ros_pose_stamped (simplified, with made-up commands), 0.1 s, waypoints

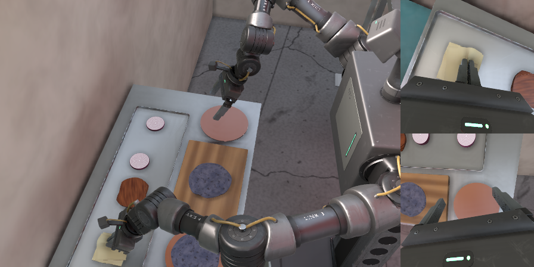R 515 -182 126, 46 8 -89, 18 -98 1, 110. L 777 305 24, 57 2 -82, 3 -100 0, 4. Camera 471 803 1136, 6 -64 -76, -99 -10 0
right_pose: {position: {x: 0.5152, y: -0.1820, z: 0.1258}, orientation: {x: -0.967, y: -0.087, z: -0.238, w: 0.018}}
right_gripper: {position: 0.1100}
left_pose: {position: {x: 0.7775, y: 0.3054, z: 0.0235}, orientation: {x: -0.953, y: -0.014, z: -0.301, w: 0.005}}
left_gripper: {position: 0.0037}

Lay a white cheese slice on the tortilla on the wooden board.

right_pose: {position: {x: 0.5161, y: -0.1821, z: 0.1253}, orientation: {x: -0.967, y: -0.087, z: -0.237, w: 0.018}}
left_pose: {position: {x: 0.7703, y: 0.2992, z: 0.0656}, orientation: {x: -0.954, y: -0.016, z: -0.299, w: 0.004}}
left_gripper: {position: 0.0063}
